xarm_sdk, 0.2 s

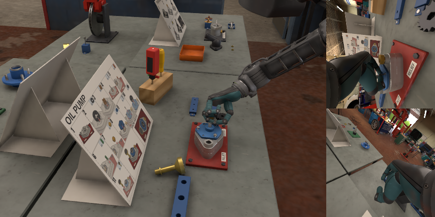R 441 -417 388, 1 -1 -100, 100 2 1, 13, tips 17 27 107, 17 67 108, 6 43 74, -10 41 66. L 375 484 73, 38 64 -67, -86 51 0, 0, tips 17 -35 106, 19 -56 108, 6 -43 69, -10 -41 60. Base. Camera 713 1297 655, -17 -84 -52, -98 19 1
right.set_servo_cartesian([440.8, -417.4, 388.0, 179.7, 0.3, 90.9])
right.set_gripper_position(111)
right.move_thumb(17.2, 27.4, 106.6)
right.move_index(17.3, 66.5, 107.7)
right.move_middle(6.4, 43.3, 74.3)
right.move_ring(-9.9, 40.5, 65.9)
left.set_servo_cartesian([375.1, 484.1, 73.5, -179.9, 48.1, -120.7])
left.set_gripper_position(0)
left.move_thumb(17.0, -34.7, 106.3)
left.move_index(18.6, -55.8, 107.8)
left.move_middle(6.2, -43.5, 68.7)
left.move_ring(-10.1, -41.3, 60.4)
base.move(0.0, 0.0, 0.0)

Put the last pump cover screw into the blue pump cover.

right.set_servo_cartesian([440.9, -417.4, 388.0, 179.7, 0.3, 90.9])
left.set_servo_cartesian([373.9, 483.5, 74.1, -179.9, 50.8, -120.7])
left.move_thumb(17.2, -37.1, 105.4)
left.move_index(18.6, -54.0, 106.9)
